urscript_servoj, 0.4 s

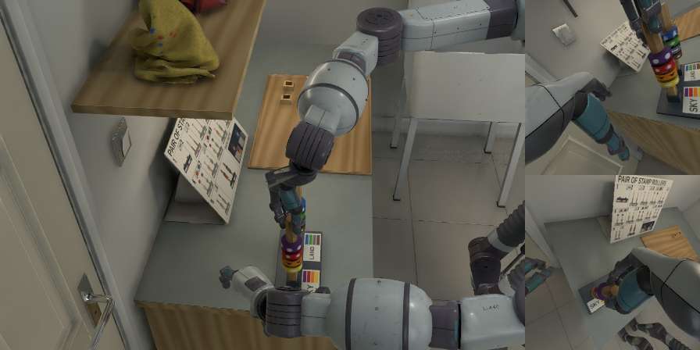R joints 103 -11 -92 65 74 -98 131, 683 319 243, -18 29 -94, 54 -77 -34, 23, tips 22 37 153, 34 80 155, 9 79 155. L joints 65 64 -55 74 119 -48 -61, 765 486 145, 17 -18 -97, -67 70 -25, 119, tips 22 14 152, 30 -130 154, 6 -130 154. Torso joints 527. Base. Camera 601 1229 1225, 12 -73 -67, -99 -12 -4
servoj([1.7934, -0.1895, -1.6073, 1.1273, 1.2999, -1.7067, 2.2783]) # right
rq_move(206) # right
set_thumb([0.022, 0.037, 0.153]) # right
set_index([0.034, 0.080, 0.155]) # right
set_middle([0.009, 0.079, 0.155]) # right
servoj([1.1264, 1.1195, -0.9595, 1.2905, 2.0694, -0.8385, -1.0655]) # left
rq_move(0) # left
set_thumb([0.022, 0.014, 0.152]) # left
set_index([0.030, -0.130, 0.154]) # left
set_middle([0.006, -0.130, 0.154]) # left
set_torso([0.527])
set_base([0.000, 0.000, 0.0000])

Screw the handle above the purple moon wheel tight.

servoj([1.7569, -0.2454, -1.5472, 1.0250, 1.3555, -1.8399, 2.7481]) # right
rq_move(238) # right
set_thumb([0.023, 0.049, 0.150]) # right
set_index([0.033, 0.075, 0.153]) # right
set_middle([0.009, 0.072, 0.152]) # right
servoj([1.1274, 1.1212, -0.9593, 1.2937, 2.0687, -0.8377, -1.0636]) # left
